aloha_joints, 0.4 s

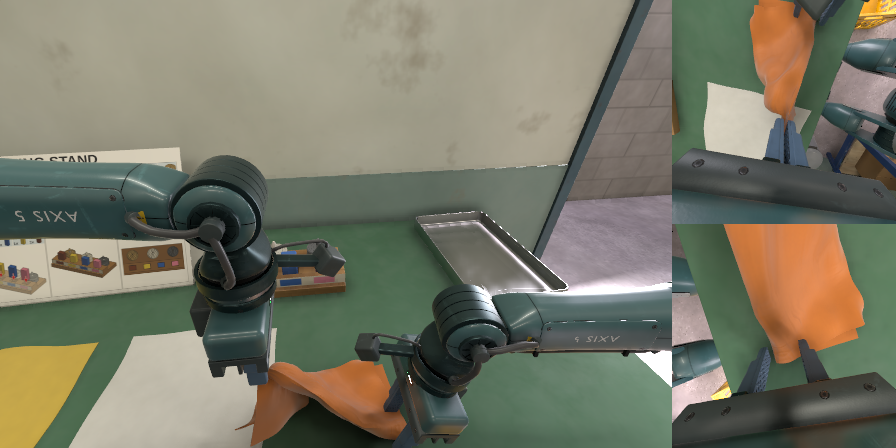R joints 79 51 -95 131 -103 70 -10, 326 -115 16, 2 25 -97, 100 0 2, 40. L joints 107 28 -94 120 -75 86 2, 335 57 152, -1 1 -100, -100 -2 1, 4. Torso joints 320. Base. Head -6 31. Camera 118 -9 471, 85 -9 -52, -10 -99 0
[1.864, 0.483, -1.642, 2.086, -1.305, 1.509, 0.030, 0.03, 1.377, 0.892, -1.665, 2.282, -1.798, 1.216, -0.169, 0.37, 0.320, 0.000, 0.000, 0.000, -0.101, 0.549]

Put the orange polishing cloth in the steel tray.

[1.864, 0.483, -1.642, 2.085, -1.304, 1.510, 0.028, 0.05, 1.373, 0.889, -1.665, 2.266, -1.788, 1.212, -0.184, 0.30, 0.320, 0.000, 0.000, 0.000, -0.100, 0.551]
